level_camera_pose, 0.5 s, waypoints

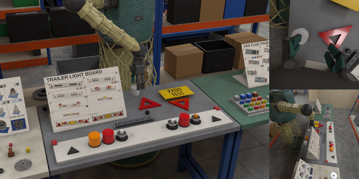R 27 958 1777, 0 100 -1, 35 -1 -94, 84. Base. Camera 1058, 0 49 87, 100 -1 0
R507740694500600499535499406084 B500500500

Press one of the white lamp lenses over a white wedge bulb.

R502742708500600500535500406084
